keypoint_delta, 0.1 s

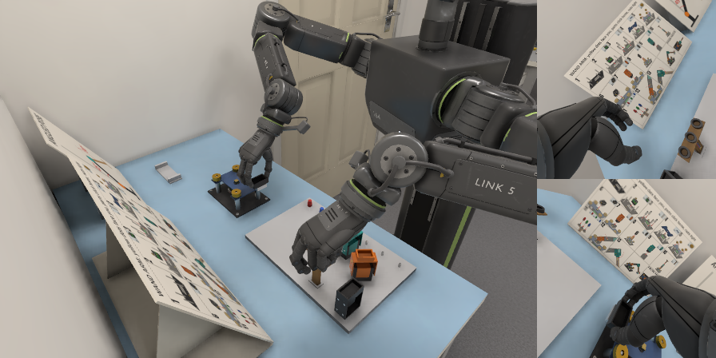R -43 461 661, 1 100 -1, -78 0 -62, 38, tips 13 15 104, 20 66 105, 5 66 105, -8 34 49, -18 34 43. L 63 407 350, 0 100 0, 96 0 29, 32, tips 13 -17 105, 20 -62 105, 5 -62 105, -9 -34 56, -18 -33 50. Base. Camera 557, -2 57 82, 100 4 0

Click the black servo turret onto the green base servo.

R452495549488499491511499509t501517497i499491499m500492498r500501499l500500500 L500500500504500501496500498t500500500i500500500m500500500r500500500l500500500 B500500500
